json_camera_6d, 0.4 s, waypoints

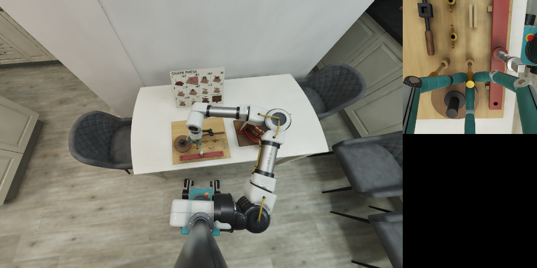R -31 56 914, 0 39 92, -41 84 -35, 11, tips 0 -11 199, 10 6 200, -11 6 200. Base. Camera 1771, 0 -39 -92
{"arm": {"position": [-0.031, 0.056, 0.914], "rotation": [0.910, 0.381, -0.162, -0.414, 0.839, -0.354], "gripper": 0.011, "thumb": [0.000, -0.011, 0.199], "index": [0.010, 0.006, 0.200], "middle": [-0.011, 0.006, 0.200]}, "base": [0.000, 0.000, 0.000]}

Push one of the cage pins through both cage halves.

{"arm": {"position": [-0.031, 0.054, 0.910], "rotation": [0.910, 0.381, -0.162, -0.414, 0.839, -0.353], "gripper": 0.000, "thumb": [0.000, -0.005, 0.197], "index": [0.001, 0.001, 0.196], "middle": [-0.002, 0.000, 0.195]}, "base": [0.000, 0.000, 0.000]}
